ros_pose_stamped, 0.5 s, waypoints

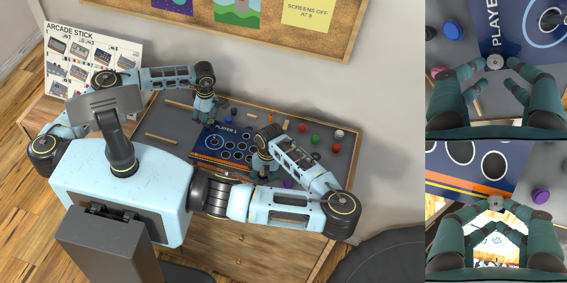R 313 -314 88, 0 0 -100, 23 -97 0, 17, tips 17 -17 131, 19 17 131, -19 5 127, -19 -5 127. L 505 -67 89, 0 0 -100, -97 23 0, 29, tips 19 22 131, 19 -23 131, -19 -21 131, -19 21 131. Base. Camera -392 -354 1227, 57 17 -81, 26 -96 -1
right_pose: {position: {x: 0.3134, y: -0.3144, z: 0.0878}, orientation: {x: -0.994, y: -0.114, z: 0.001, w: 0.000}}
right_gripper: {position: 0.0169}
right_thumb: {thumb_x: 0.0174, thumb_y: -0.0166, thumb_z: 0.1309}
right_index: {index_x: 0.0186, index_y: 0.0165, index_z: 0.1313}
right_middle: {middle_x: -0.0186, middle_y: 0.0053, middle_z: 0.1268}
right_ring: {ring_x: -0.0186, ring_y: -0.0053, ring_z: 0.1269}
left_pose: {position: {x: 0.5048, y: -0.0667, z: 0.0887}, orientation: {x: 0.620, y: -0.784, z: 0.000, w: 0.001}}
left_gripper: {position: 0.0288}
left_thumb: {thumb_x: 0.0190, thumb_y: 0.0225, thumb_z: 0.1311}
left_index: {index_x: 0.0186, index_y: -0.0225, index_z: 0.1311}
left_middle: {middle_x: -0.0186, middle_y: -0.0206, middle_z: 0.1307}
left_ring: {ring_x: -0.0186, ring_y: 0.0205, ring_z: 0.1309}
base: {forward: 0.0000, left: 0.0000, turn_left: 0.000}

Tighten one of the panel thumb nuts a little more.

right_pose: {position: {x: 0.3129, y: -0.3142, z: 0.0889}, orientation: {x: -0.994, y: -0.110, z: 0.001, w: 0.001}}
right_gripper: {position: 0.0021}
right_thumb: {thumb_x: 0.0184, thumb_y: 0.0015, thumb_z: 0.1238}
right_index: {index_x: 0.0166, index_y: -0.0126, index_z: 0.1153}
right_middle: {middle_x: -0.0186, middle_y: -0.0086, middle_z: 0.1190}
right_ring: {ring_x: -0.0186, ring_y: 0.0086, ring_z: 0.1191}
left_pose: {position: {x: 0.4867, y: -0.0726, z: 0.0892}, orientation: {x: 0.937, y: -0.348, z: 0.002, w: -0.001}}
left_gripper: {position: 0.0279}
left_thumb: {thumb_x: 0.0182, thumb_y: 0.0218, thumb_z: 0.1311}
left_index: {index_x: 0.0186, index_y: -0.0226, index_z: 0.1309}
left_middle: {middle_x: -0.0186, middle_y: -0.0221, middle_z: 0.1307}
left_ring: {ring_x: -0.0186, ring_y: 0.0213, ring_z: 0.1313}
base: {forward: -0.0001, left: -0.0001, turn_left: 0.000}
